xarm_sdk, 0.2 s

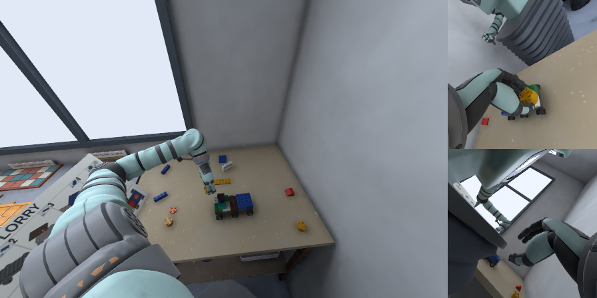R 198 -101 157, 29 82 -50, 17 47 87, 35, tips 13 16 104, 18 63 106, 4 64 105. L 331 365 123, 0 1 -100, 33 95 1, 25, tips 13 -20 104, 20 -58 105, 5 -56 105. Base. Head 40 35. Camera 102 58 623, 58 53 -63, 64 -77 -5
right.set_servo_cartesian([197.5, -101.2, 156.5, 120.1, 0.0, 160.5])
right.set_gripper_position(369)
right.move_thumb(12.6, 15.7, 104.4)
right.move_index(17.7, 62.9, 105.6)
right.move_middle(3.7, 63.6, 105.1)
left.set_servo_cartesian([330.7, 364.7, 123.3, 179.5, 0.1, 161.0])
left.set_gripper_position(264)
left.move_thumb(12.7, -19.6, 104.3)
left.move_index(20.4, -58.2, 105.3)
left.move_middle(5.3, -56.3, 104.8)
base.move(0.0, 0.0, 0.0)
head.move(40.0, 35.0)

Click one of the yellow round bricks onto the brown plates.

right.set_servo_cartesian([197.8, -101.3, 156.5, 120.1, -0.1, 160.5])
right.set_gripper_position(368)
right.move_thumb(12.7, 15.4, 104.5)
right.move_index(17.6, 63.1, 105.6)
left.set_servo_cartesian([356.0, 323.4, 136.7, 179.6, 0.1, 149.5])
left.set_gripper_position(106)
left.move_thumb(13.8, -31.5, 101.3)
left.move_index(18.7, -51.7, 104.4)
left.move_middle(5.1, -51.7, 103.1)
